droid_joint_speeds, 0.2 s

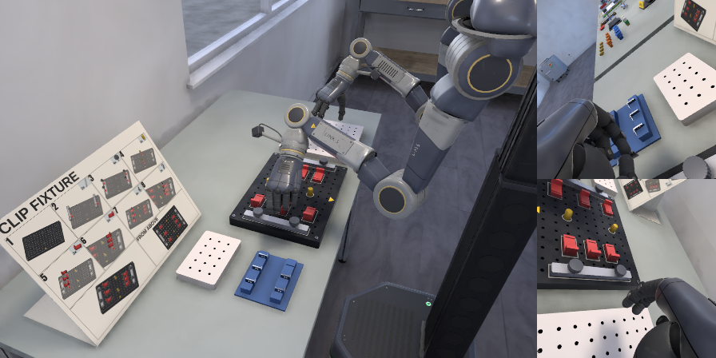R joints 16 6 3 106 35 -97 -62, 408 -203 98, 0 0 -100, 62 79 0, 80, tips 15 -1 124, 24 94 125, 6 94 125, -10 40 66, -21 39 59. L joints 9 18 -33 84 -38 -115 102, 432 262 67, -1 19 -98, 4 -98 -19, 0, tips 17 -38 106, 19 -52 108, 6 -43 68, -10 -42 60, -21 -41 55. Torso joints 724. Base. Camera 196 962 709, 28 -76 -59, -94 -35 1

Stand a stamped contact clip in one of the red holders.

[0.00, 0.00, 0.00, 0.00, 0.00, 0.00, 0.00, 0.17, 0.000, 0.000, 0.000, 0.000, 0.000, 0.000, 0.000, 0.000, 0.000, 0.000, 0.000, 0.000, 0.000, 0.000, 0.000, -1.22, 0.34, 1.11, -0.63, -0.27, -0.01, 0.17, 1.00, 0.000, 0.000, 0.000, 0.000, 0.000, 0.000, 0.000, 0.000, 0.000, 0.000, 0.000, 0.000, 0.000, 0.000, 0.000, 0.000, 0.000, 0.000, 0.00]
